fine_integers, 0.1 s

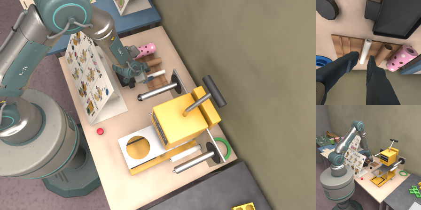R 598 -23 837, 53 11 -84, 20 95 26, 26. Base. Camera 265 -456 1763, 27 26 -93, 80 -59 7
59811,-2333,83694,3599,25628,2642,2613,0,0,0

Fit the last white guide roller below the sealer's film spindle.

60870,-2301,82381,3587,25628,2643,2613,7,-8,-1
